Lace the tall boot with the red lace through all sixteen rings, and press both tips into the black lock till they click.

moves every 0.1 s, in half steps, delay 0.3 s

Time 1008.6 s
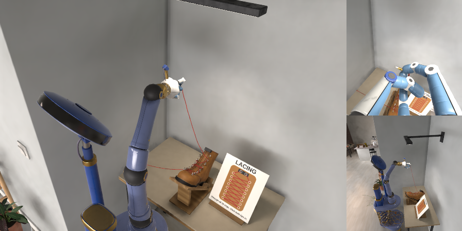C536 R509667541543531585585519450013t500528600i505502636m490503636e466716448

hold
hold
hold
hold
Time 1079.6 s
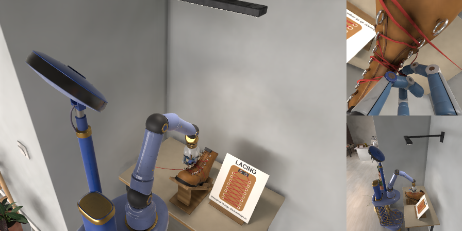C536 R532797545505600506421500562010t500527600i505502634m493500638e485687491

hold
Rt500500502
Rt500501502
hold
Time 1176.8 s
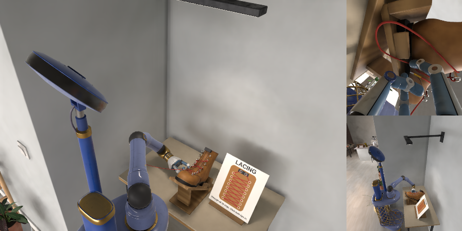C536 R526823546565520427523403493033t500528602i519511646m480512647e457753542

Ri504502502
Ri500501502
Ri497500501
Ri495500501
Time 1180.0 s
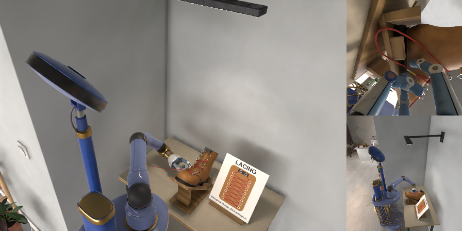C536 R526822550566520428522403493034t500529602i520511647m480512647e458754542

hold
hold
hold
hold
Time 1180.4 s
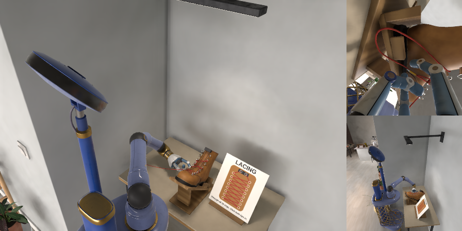C536 R526822550566520428522403493034t500528602i520511647m480512647e458754542

hold
R498506495
R495512487
R498510486
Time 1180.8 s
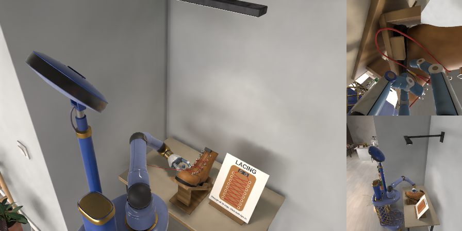C536 R526822550566520428522403493034t500529602i520511647m480512647e458754542

R502506490
R506502492
R508502493
R505500494
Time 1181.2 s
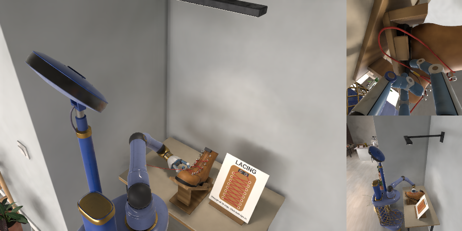C536 R526824548566520428522403493034t500528602i520511647m480512647e457755542

R502500496
Ri500501500
Ri500502501
Ri501503501
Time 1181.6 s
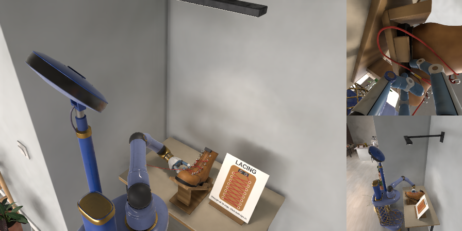C536 R527824547566520428522403493033t500529602i520511646m480512647e457754542

hold
R500500500i501504501
Ri502504501
Ri502504501
Ri503503501
hold
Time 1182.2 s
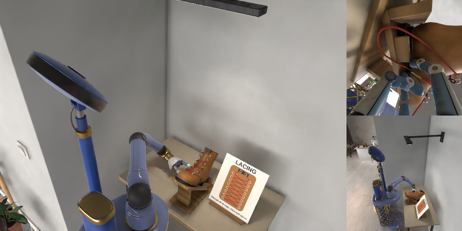C536 R527824547566520428522403493033t500529602i519512647m480512647e457754542

Ri504502500m504498500
Ri497497501m504498501
hold
Rm504498500
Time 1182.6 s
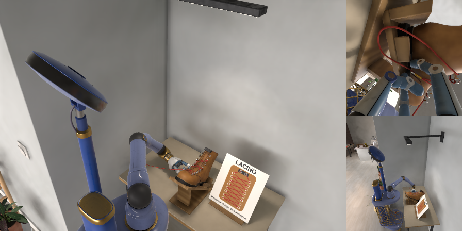C536 R527824547566520428522403493033t500529602i520512646m481511647e457754542

Rm504498500
Ri499499500m504497500
Ri499499500m504497500
Ri499499500m505497499
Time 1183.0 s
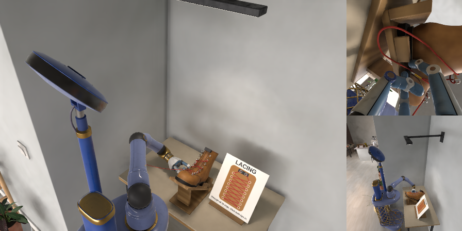C536 R527824547566520428522403493027t500529602i517509648m485509648e457754542

Rm506497498
Rm506497498
hold
Rm503498499
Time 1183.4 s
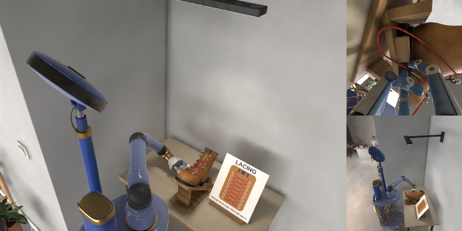C536 R527824547566520428522403493023t500529602i516508648m490506647e457754542

hold
Rt500500499
R500498500t500499498
R499498502
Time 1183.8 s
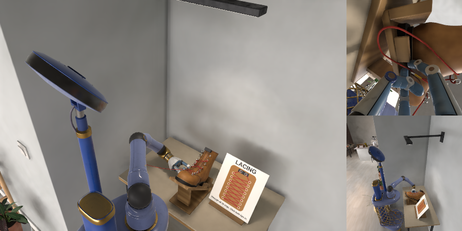C536 R527824547566520428522403493019t500528601i516508648m495503645e457754542

Rt500499500
hold
Rt500500498
Rt500499498
Ri496498500
Rt500500498
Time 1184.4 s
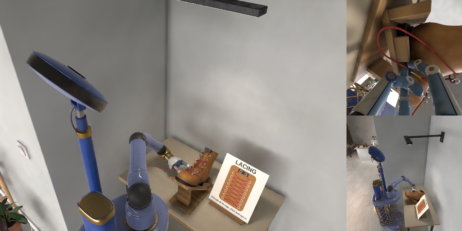C536 R527824547566520428522403493018t500527599i516508648m495503645e457754542

Rt500500499i495498500
Ri494497499
Rt500500501i494497498
Ri494497498
Rt500501502
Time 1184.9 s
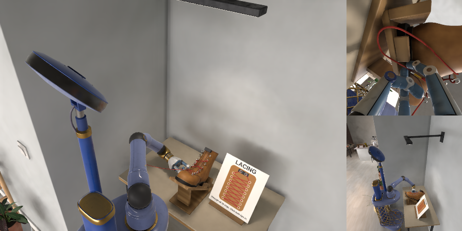C536 R527824547566520428522403493015t500527598i511506648m494503645e457754542

Rt500501501
Rt500500498i496498498
Rt500499499
Rt500499499
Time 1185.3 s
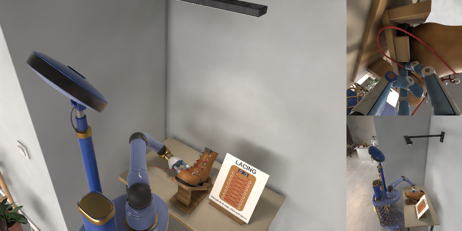C536 R527824547566520428522403493014t500527600i509505647m494502646e457754542

Rt500500499
Rt500500499
hold
R497498503t500500501
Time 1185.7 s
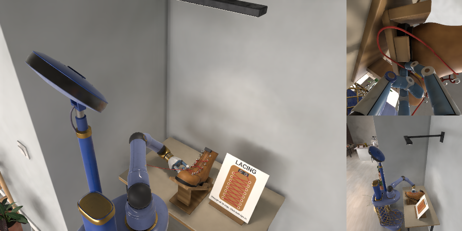C536 R527824547566520428522403493013t500527598i509505647m494502646e457754542

R492496507
R488494512t500501502
R488494512
R488494512t500500499
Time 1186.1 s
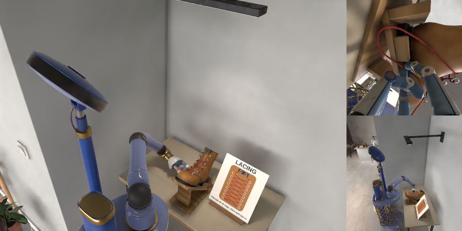C536 R526824548566520428522403493013t500527598i509505647m494502646e457754542

R490494513t500499499
R493496510
R497498503t500499499
hold
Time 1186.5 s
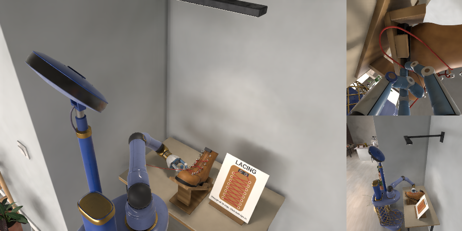C536 R523823551566520428522403493013t500527598i509505647m494502646e456755542

Rt500501500
Rt500501501
Rt500501502
hold
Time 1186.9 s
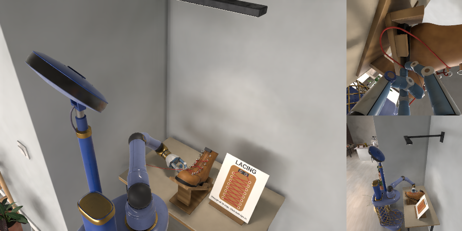C536 R523822551566520428522403493013t500527598i509505647m494502646e456755542

hold
Rt500499499
hold
hold
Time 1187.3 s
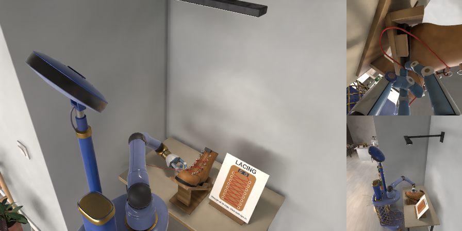C536 R523822551566520428522403493014t500527600i509505647m494502646e456755542

Rt500500499
hold
hold
Rt500500501
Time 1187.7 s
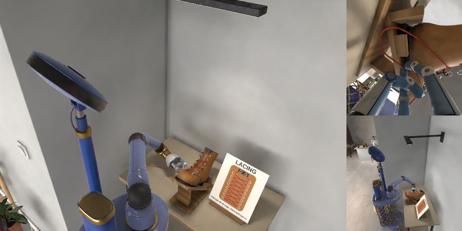C536 R523822551566520428522403493013t500527598i509505647m494502646e456755542

Rt500501502
hold
R500498500502500501500
R499486502510498507500t500499499
R496472505521496516500
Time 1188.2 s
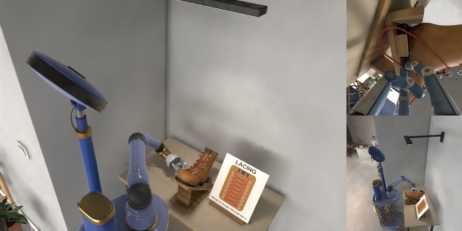C536 R523822551566520428522403493013t500527599i509505647m494502646e456755542

R493462506530496522500
R493456506532496526500t500500499
R493454506534496526500
R494454504536496527500
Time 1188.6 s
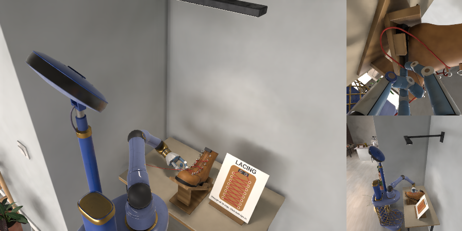C536 R522819552565533432530406483013t500527598i509505647m494502646e455741540

R497450503535496529500t500500501
R502446501534498533500
R505444498533498534500t500501502
R507442494531498534500
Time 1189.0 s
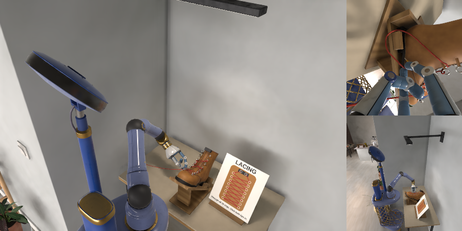C536 R521810553558561446548421462013t500527598i509505647m494502646e458718529

R509442491531500534500t500500499
R510444492530500535500t500499499
R512444492530498535500
R512444492530500535500t500499499
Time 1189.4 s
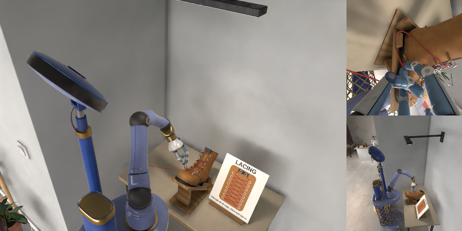C536 R522797553539586467567449446014t500528599i509505647m494502646e467699513

R510442492525500531500t500500499
R511440490518500523500
R510438492512500517500t500501501
R512438492509500513500
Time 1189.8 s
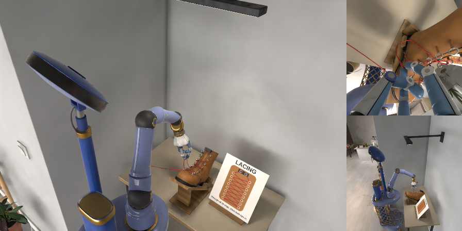C536 R523786552517598487576479439013t500527598i509505647m493502646e475689497

R515438491509500513500t500501502
R513440491508500512500
R510446492507500510500t500499499
R510456493506502507500t500499499
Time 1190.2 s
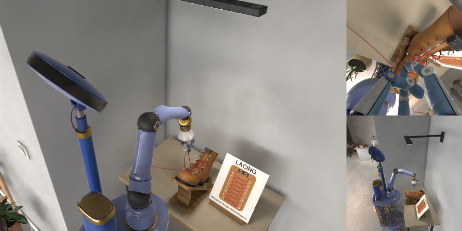C536 R525774550507600495578491438013t500527599i509505647m493502646e477686489

R506474496504502506500
R503490499501500503500t500500499
hold
Rt500501500
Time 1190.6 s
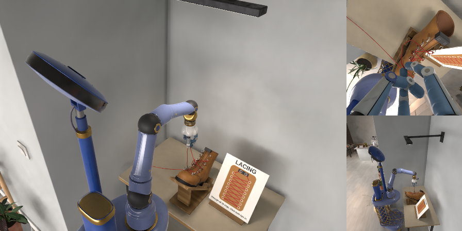C536 R527763549501600500578500437013t500527598i509505647m493502646e478684486

Rt500500501
Rt500500502
Rt500500502
hold
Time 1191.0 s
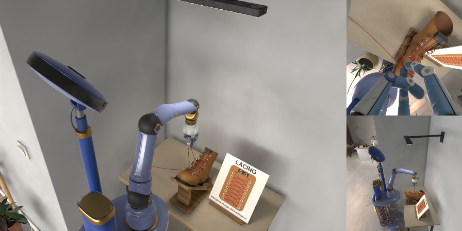C536 R527763549500600501578500438014t500527598i509505647m493502646e478684486

Rt500500498
Rt500499499
Rt500499499
Rt500499499
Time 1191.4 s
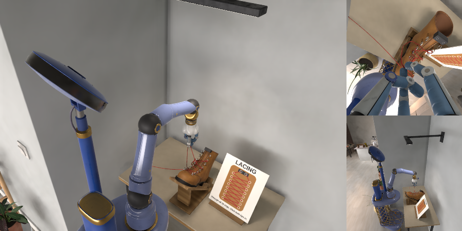C536 R527763549500600501578500438014t500527600i509505647m493502646e478684486

Rt500500499
hold
Rt500501501
hold
